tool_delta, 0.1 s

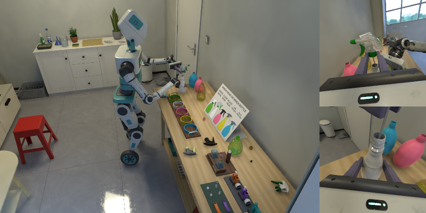R 215 1170 2058, 39 56 73, 88 0 -47, 72. L 207 1011 2046, 46 9 -88, -89 0 -47, 31. Base. Camera 1239, -1 57 82, 100 2 0

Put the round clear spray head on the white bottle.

R500500500500500500495 L477503502500500500494 B500500500
